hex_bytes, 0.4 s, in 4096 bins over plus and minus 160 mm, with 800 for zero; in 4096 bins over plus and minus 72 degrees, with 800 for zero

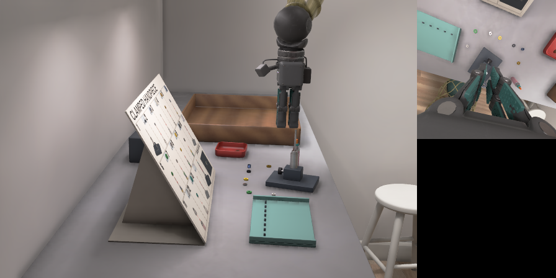R 199 327 1310, 0 100 1, 3 -1 100, 12. Camera 497, 0 28 96, 100 -2 0

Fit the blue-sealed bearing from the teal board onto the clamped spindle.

7D07FC848800800800EBF
